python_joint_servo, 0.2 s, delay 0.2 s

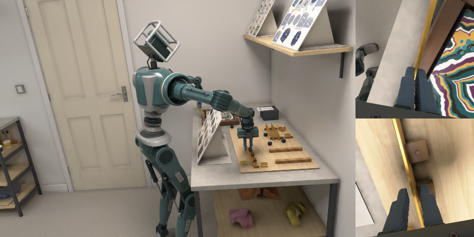R joints 79 83 -109 107 -101 62 -30, 345 -434 52, 0 0 -100, 84 -55 0, 18. L joints 82 49 -97 90 -96 77 -71, 495 272 111, 0 0 -100, 92 -38 0, 4. Torso joints 465. Base. Camera -645 -1523 770, 44 84 -33, 86 -49 -11
right.servo_j([1.373, 1.457, -1.894, 1.874, -1.766, 1.088, -0.522])
right.gripper.move(0.018)
left.servo_j([1.428, 0.864, -1.686, 1.576, -1.667, 1.349, -1.235])
left.gripper.move(0.004)
torso.move(0.465)
base.move(0.000, 0.000, 0.000)

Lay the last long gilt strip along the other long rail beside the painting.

right.servo_j([1.373, 1.454, -1.895, 1.877, -1.778, 1.092, -0.511])
right.gripper.move(0.002)
left.gripper.move(0.000)
